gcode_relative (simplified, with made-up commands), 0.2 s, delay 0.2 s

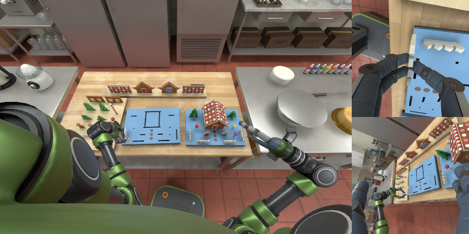R 416 -192 1268, 57 74 -36, 22 -56 -80, 126, tips 0 -75 146, 12 74 147, -12 74 147. L 351 420 949, -4 -17 -98, 96 28 -9, 1, tips 0 10 144, 12 -8 146, -12 -8 146. Base. Camera 97 17 1795, 50 13 -86, 26 -97 0

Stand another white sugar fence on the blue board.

T2 G91 G1 X6.6 Y-10.2 Z-14.3 A0.1 B-0.2 C-0.3 S0.0
